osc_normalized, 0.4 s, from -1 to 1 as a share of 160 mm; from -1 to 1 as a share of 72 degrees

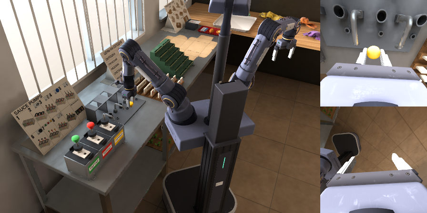R 182 -567 377, 0 0 -100, 0 -100 0, 110. L 379 388 85, 0 0 -100, 71 -71 0, 37. Base. Camera -1102 655 1232, 75 -24 -62, -30 -95 0

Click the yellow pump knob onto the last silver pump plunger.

[-0.002, 0.000, 0.000, 0.000, 0.000, 0.000, -1.00, -0.314, 0.282, 0.377, 0.000, 0.000, 0.000, 0.54, 0.000, 0.000, 0.000]
